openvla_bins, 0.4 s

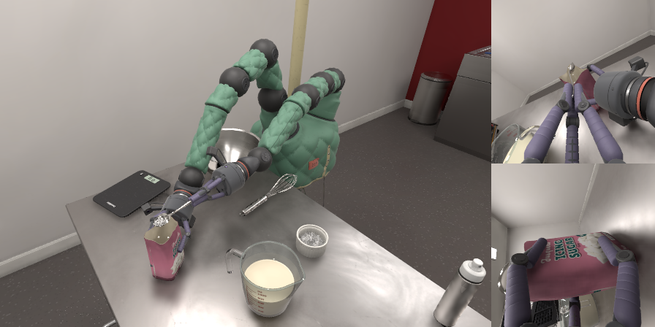R -218 216 818, -20 69 -69, -46 56 69, 86. L -135 97 835, -73 45 -52, -67 -34 66, 4. Camera 704, 1 -84 -54

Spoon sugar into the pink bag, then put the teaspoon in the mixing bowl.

128 128 128 128 128 128 210 128 127 126 170 102 155 0
